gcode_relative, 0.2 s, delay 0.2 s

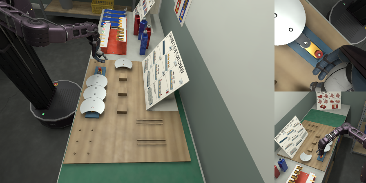R 550 -160 931, 72 -1 -69, -69 1 -72, 11, tips 12 28 105, 20 51 105, 5 51 105, -9 34 55, -18 33 50. Base. Camera 669 -872 1527, 11 61 -78, 99 -4 11

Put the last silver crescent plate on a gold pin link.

G91 G1 X12.1 Y15.5 Z-7.8 A0.1 B1.4 C0.0 S10.9
